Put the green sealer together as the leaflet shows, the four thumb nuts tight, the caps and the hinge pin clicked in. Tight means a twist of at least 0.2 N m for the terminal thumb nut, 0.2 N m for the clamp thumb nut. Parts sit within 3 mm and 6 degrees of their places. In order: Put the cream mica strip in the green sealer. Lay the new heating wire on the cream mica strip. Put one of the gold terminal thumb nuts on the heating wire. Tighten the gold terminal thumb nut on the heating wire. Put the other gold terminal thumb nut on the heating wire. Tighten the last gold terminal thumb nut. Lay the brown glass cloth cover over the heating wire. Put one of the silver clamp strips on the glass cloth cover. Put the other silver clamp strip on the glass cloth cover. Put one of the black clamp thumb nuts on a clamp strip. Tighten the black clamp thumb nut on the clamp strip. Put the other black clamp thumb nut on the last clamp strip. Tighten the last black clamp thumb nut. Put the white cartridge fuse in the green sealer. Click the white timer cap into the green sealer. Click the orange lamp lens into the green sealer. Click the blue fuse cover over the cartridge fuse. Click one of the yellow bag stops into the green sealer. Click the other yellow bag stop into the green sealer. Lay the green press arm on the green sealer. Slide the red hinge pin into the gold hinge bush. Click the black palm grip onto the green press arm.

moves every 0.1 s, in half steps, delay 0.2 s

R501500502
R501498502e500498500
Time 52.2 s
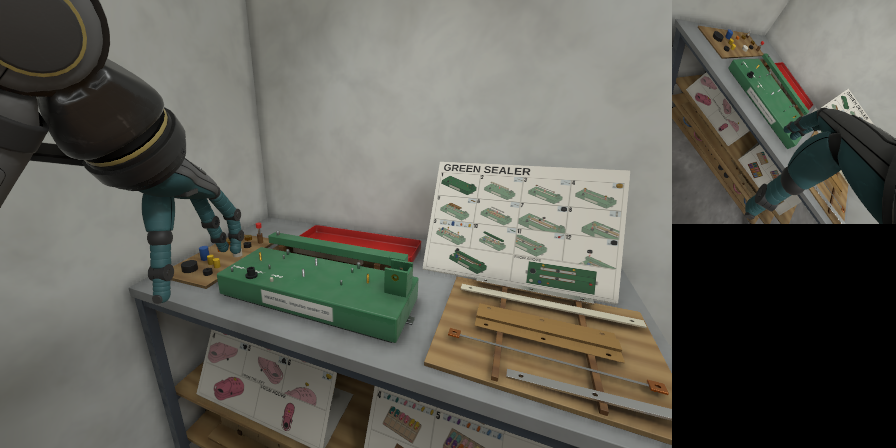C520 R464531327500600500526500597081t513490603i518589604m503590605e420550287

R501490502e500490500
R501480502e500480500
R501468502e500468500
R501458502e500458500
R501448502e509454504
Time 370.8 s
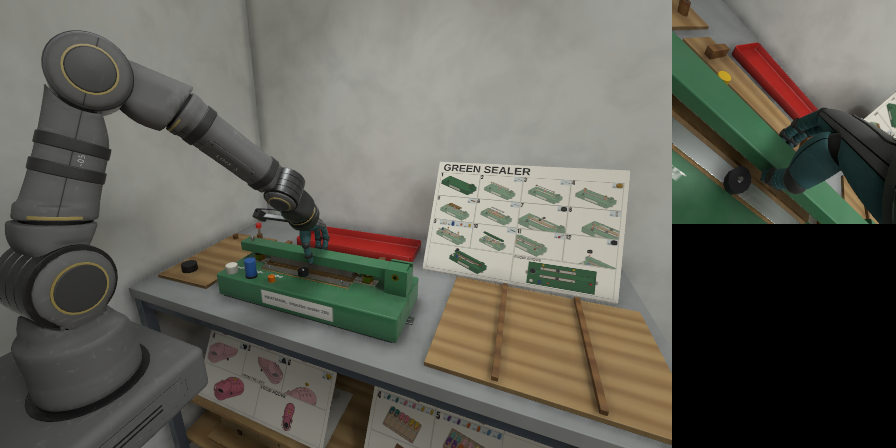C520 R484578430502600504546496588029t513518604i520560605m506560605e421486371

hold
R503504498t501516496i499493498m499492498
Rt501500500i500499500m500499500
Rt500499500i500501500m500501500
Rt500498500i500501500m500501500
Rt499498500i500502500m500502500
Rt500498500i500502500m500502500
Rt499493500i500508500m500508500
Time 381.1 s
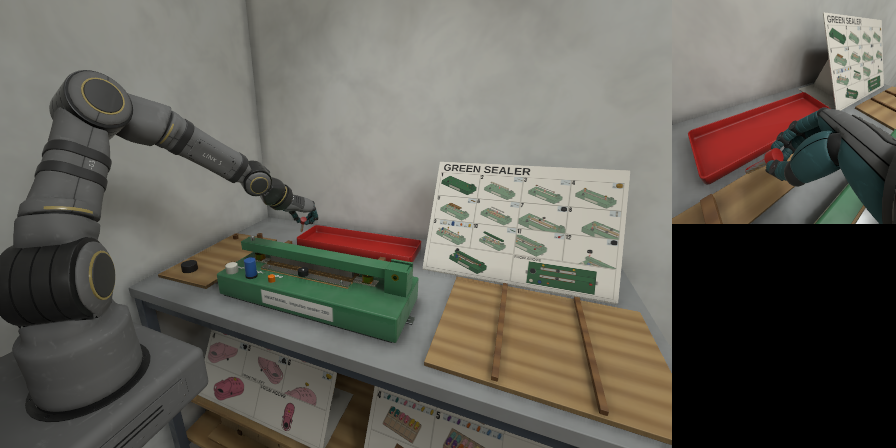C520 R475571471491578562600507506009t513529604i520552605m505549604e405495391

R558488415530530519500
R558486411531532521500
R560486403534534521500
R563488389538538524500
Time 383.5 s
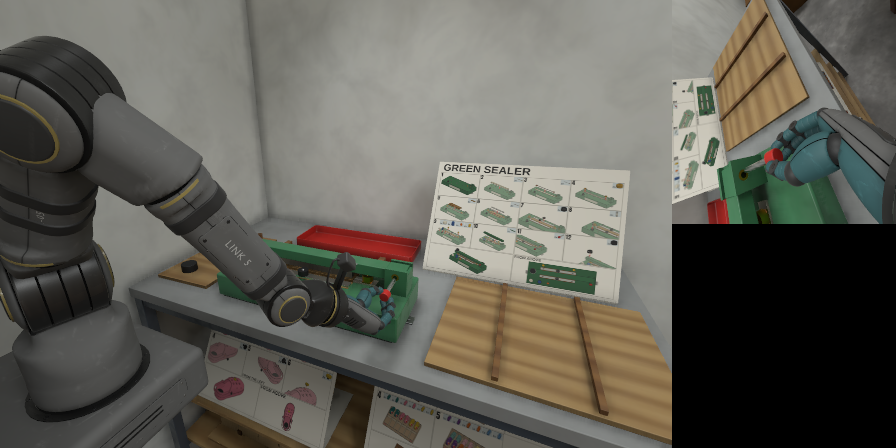C520 R516578385548506588552578466010t513529604i520552605m505549605e439494328

hold
R499500503
hold
hold
R499500503
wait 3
R502502511504498500500t502517494i498488496
R504504518506496499500
R506504522
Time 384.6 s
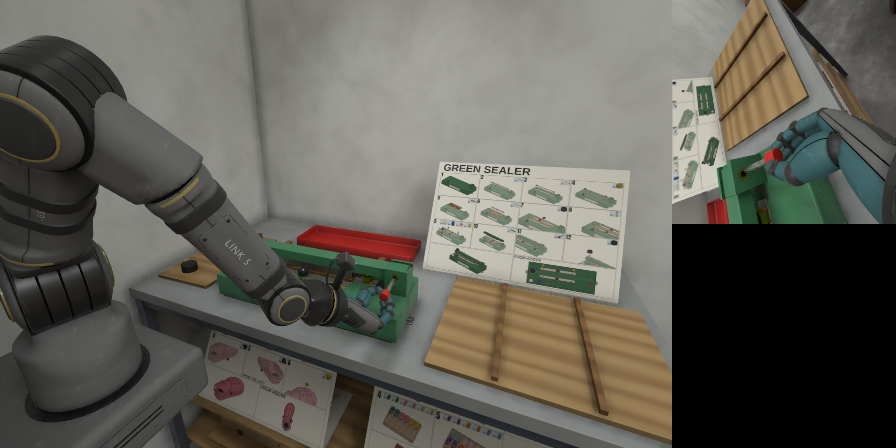C520 R516579385548506588552578466009t513529604i520552605m505549605e439494329

R506502517503498498500
R506500513
R505500511
R506500510
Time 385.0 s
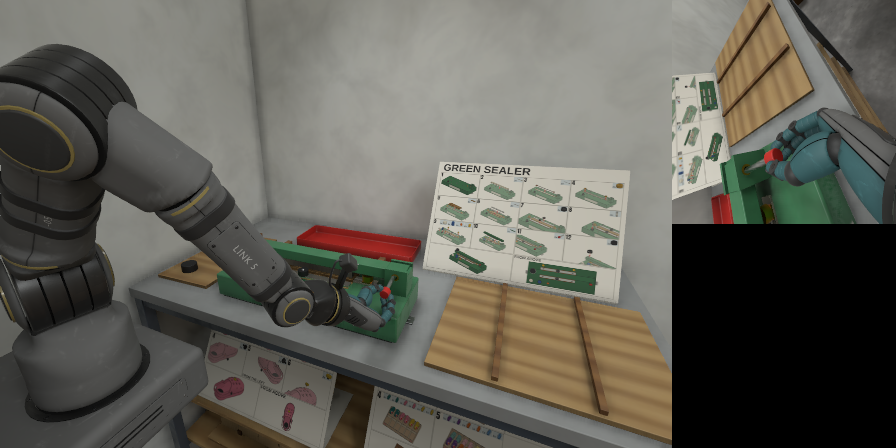C520 R516579388546503589553579470009t513529604i521552605m505549605e441496328

R505498511
R505498511
hold
hold
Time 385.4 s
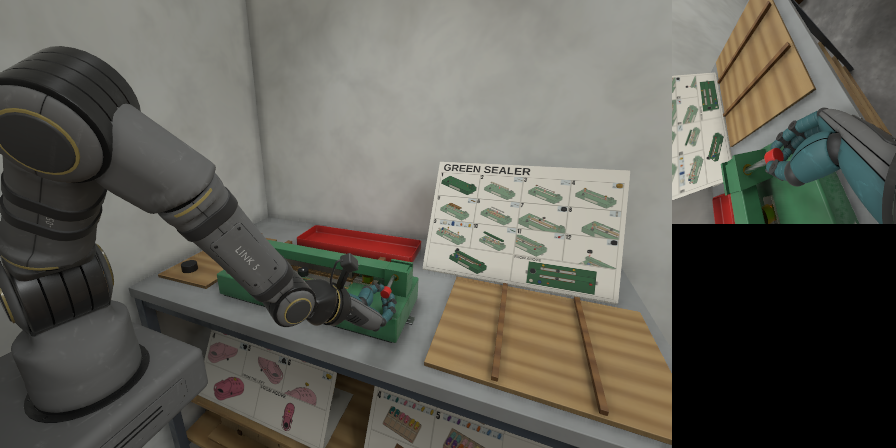C520 R517579389546503589553579470009t513529604i521552605m505549605e442496328

R501498502
R497498495
R492500486
R490500483
R492500484
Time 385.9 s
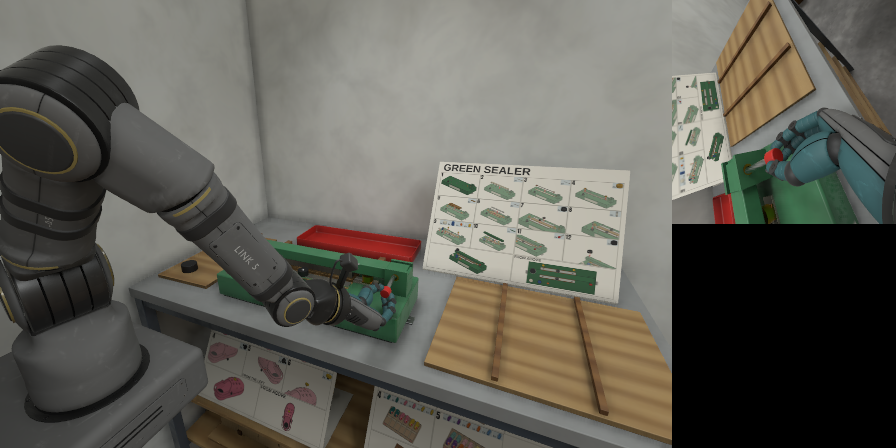C520 R517579389546502589554579470009t513529604i521552605m505549605e442496328

hold
hold
R500500500
Ri497487495m499495498
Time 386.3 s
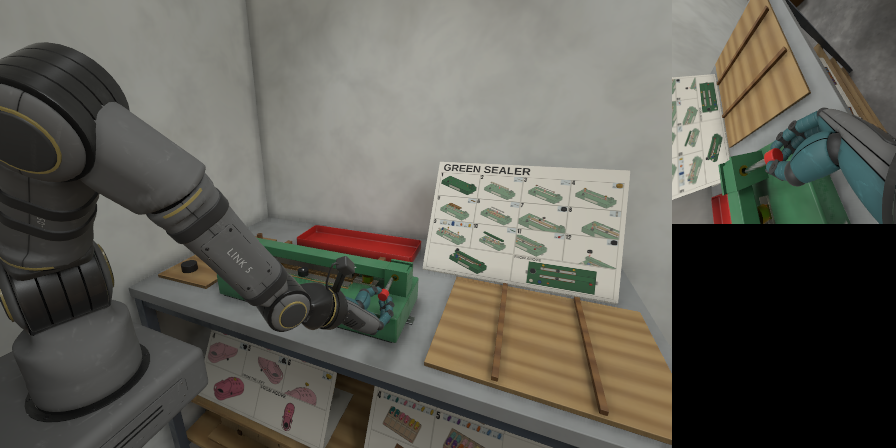C520 R515579386546502589554579470009t513529604i521552605m505549605e440496327

hold
R501498506
R505498511500502500500
R508496516
R509498515
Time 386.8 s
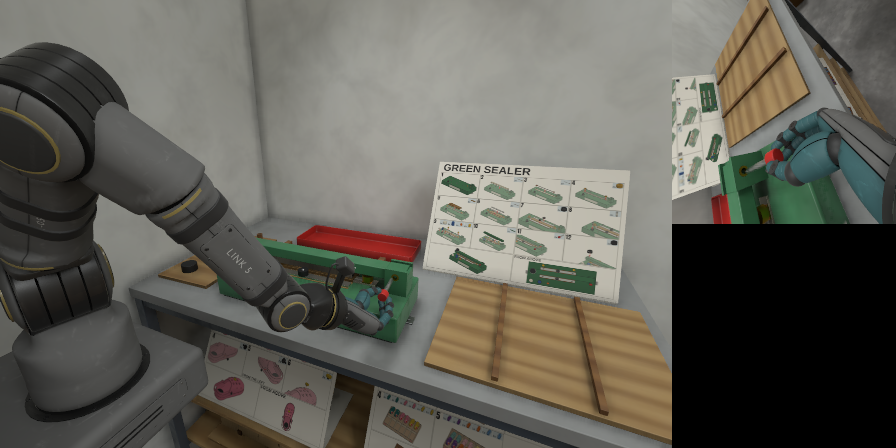C520 R515579386546502589554579470009t513529604i520552605m505549605e440496327

R508498514502502499500
R505500511
R503500510
R503500510
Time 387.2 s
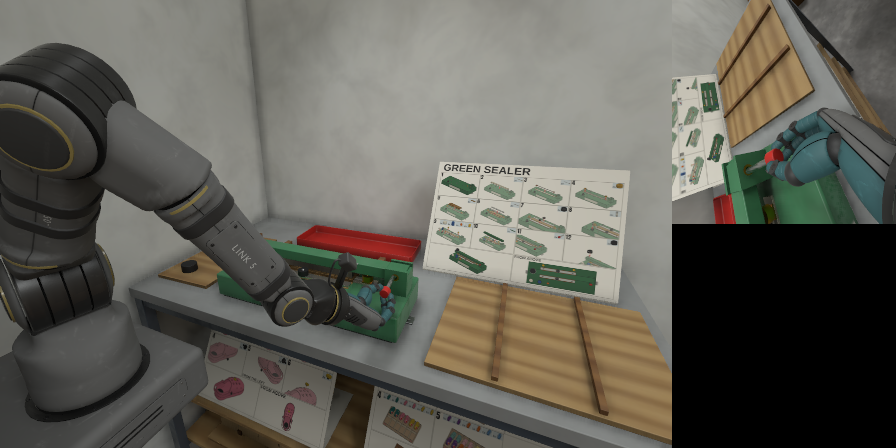C520 R517579388547502588554579470009t513529604i520552605m504549605e441496328

R505500511
hold
hold
hold
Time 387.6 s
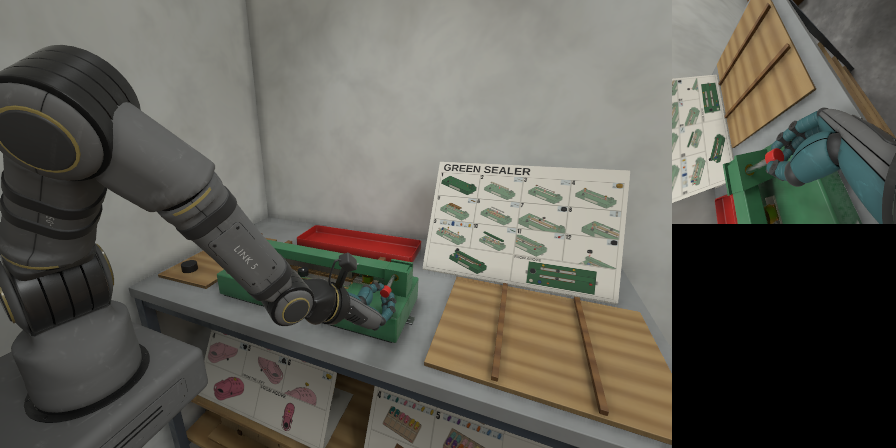C520 R517579389548501588553579470009t512529604i520552605m504549605e442496329

R499498503
R496498493
R492498486
R490500480
Rt504516494
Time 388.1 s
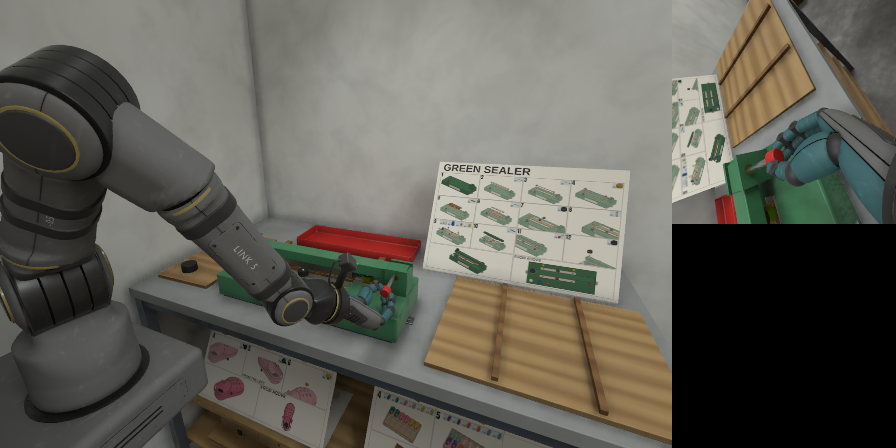C520 R517579389548501588553579470009t512529604i520552605m504549605e442496329

hold
R499500498
hold
hold
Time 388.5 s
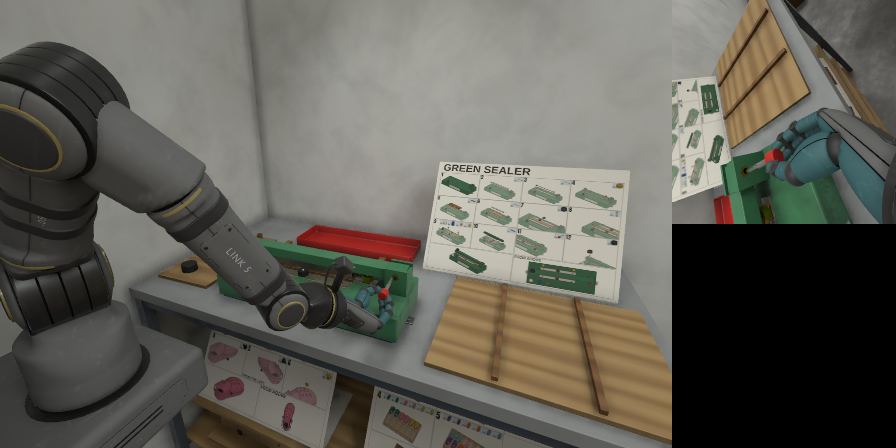C520 R515579386548501588554579470009t513529604i520552605m504549605e440495327

hold
R502504503
R504508507499500498500
R506506510
R508504514
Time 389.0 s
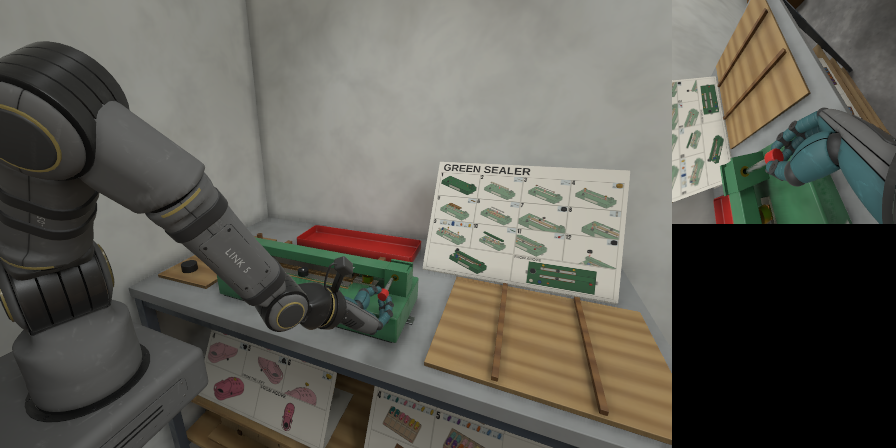C520 R515579386548501588554579470009t513529604i520552605m504549605e440495327

R508500514
R507500512
R505500511
R505500511
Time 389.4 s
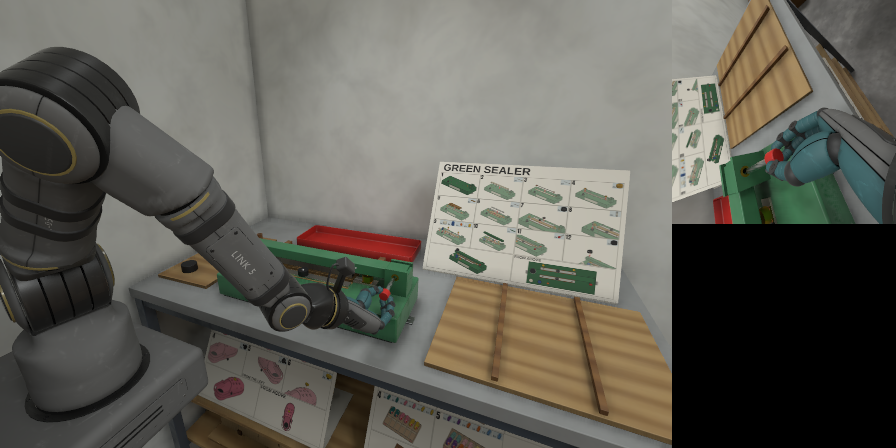C520 R516580388548501588554578469009t513529604i520552605m504549605e442496328

R505500511
R505500509
R502500508
hold
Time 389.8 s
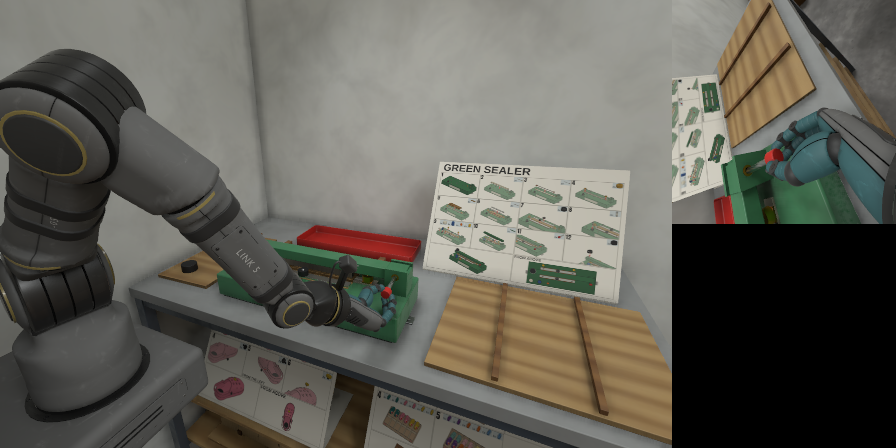C520 R517580389548501588554578469009t513529604i520552605m504549605e443497329

hold
hold
R505500509
R508500516
R511500522
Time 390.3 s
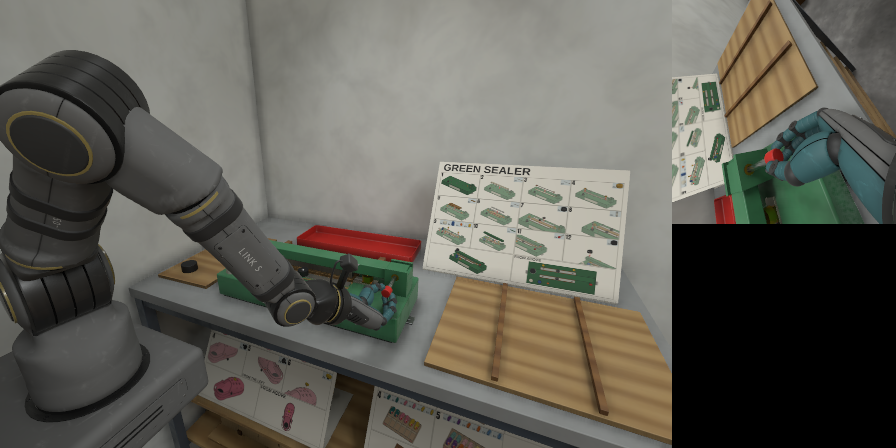C520 R517580390548501588554578469009t513529604i520552605m504549605e443497329

R510500524
R510500524
R509500518
R507500515t501516494m501497498
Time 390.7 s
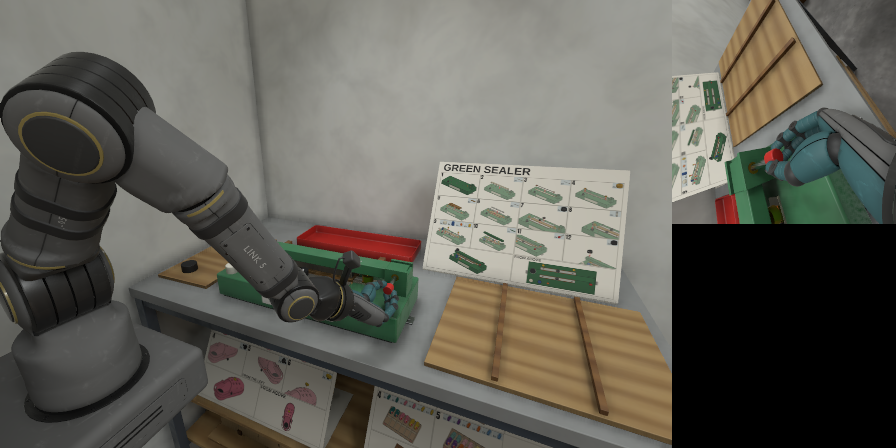C520 R519579393548502588554578469009t513528604i520552605m505548605e445497331

hold
hold
hold
hold
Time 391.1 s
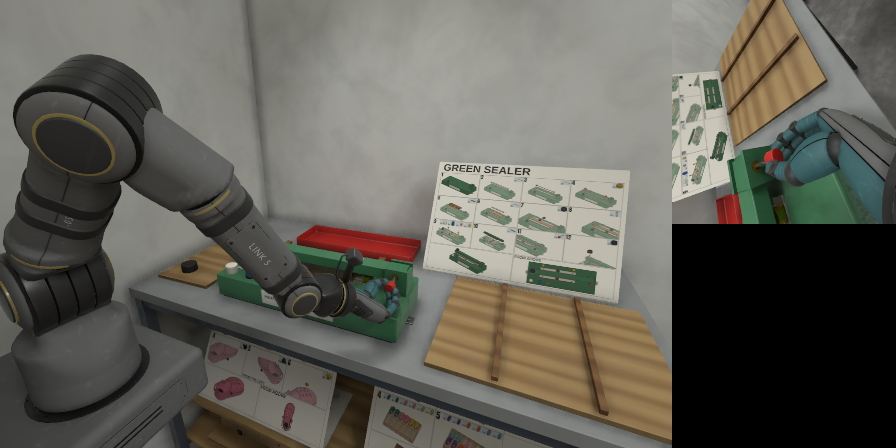C520 R520579395548502588554578469010t513528604i520551605m505549604e446497332

Rt501508498i499493498m500498500
R502500503t501500500i499500500m500499500
Rt500499500i500501500m500501500
Rt500499500i500502500m500502500
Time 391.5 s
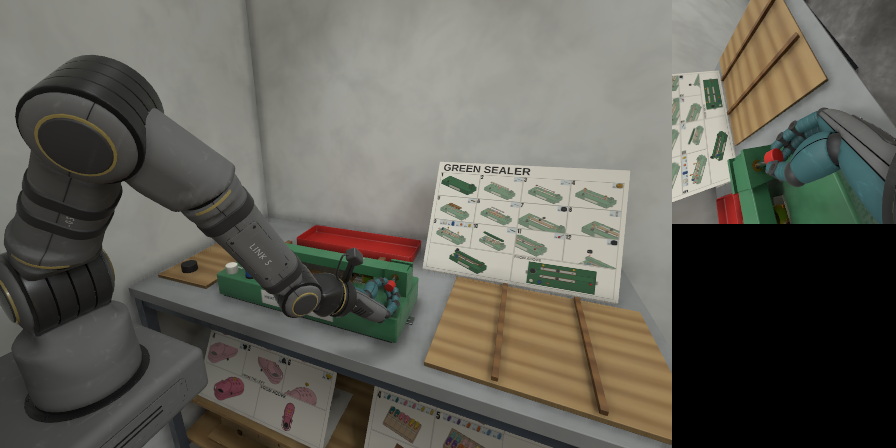C520 R520579395548502588554578469010t513528604i521551605m506549605e446497332

Rt500498500i500502500m500503500
Ri500502500m500504500
Rt500498500i500502500m500504500
Rm500504500
Ri500500499
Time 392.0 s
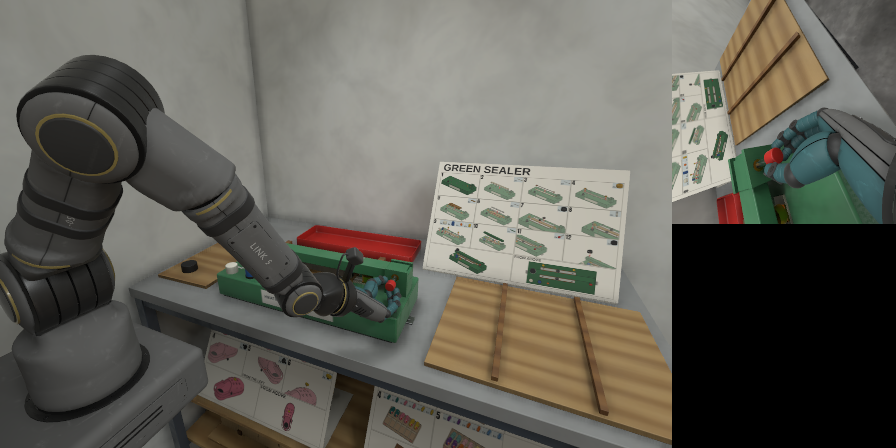C520 R520579395548502588554578469015t513525605i520555605m506550604e446497332

Ri500499500m500504501
Rm500505501
R501504497
R497502488m500505501
R491500473500500500500m500505501
R487500468498500501500
hold
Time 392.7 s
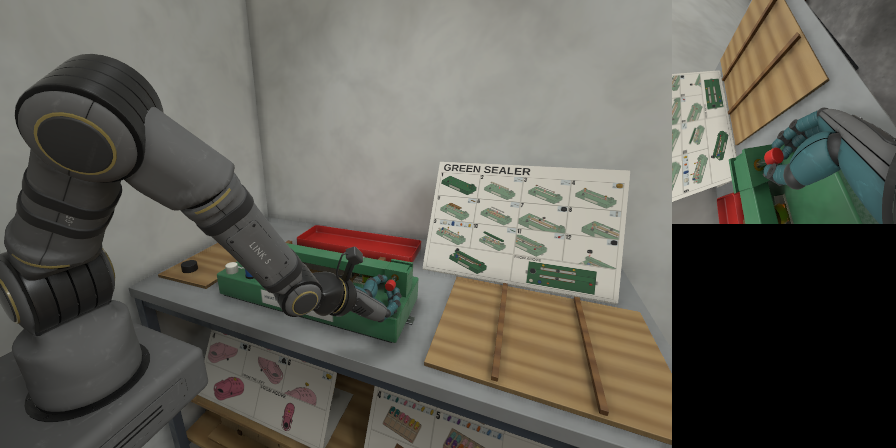C520 R520579394548502588554578469017t513524605i520555605m506552604e445497332

R495502489
Rm499500500
Rm500499500
hold
